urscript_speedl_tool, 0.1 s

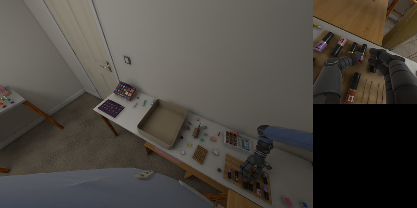R 646 905 82, -36 67 -65, -93 -25 26, 20, tips 0 -22 176, 15 21 178, -15 20 178. Base. Camera 968, 0 76 65, 100 1 0

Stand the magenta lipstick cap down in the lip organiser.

speedl(in_tool([-0.022, -0.033, 0.029, 0.02, 0.02, -0.03]), a=5)
rq_move(222)
set_thumb([0.000, 0.000, 0.000])
set_index([0.000, 0.000, 0.000])
set_middle([0.000, 0.000, 0.000])
set_base([0.000, 0.000, 0.00])
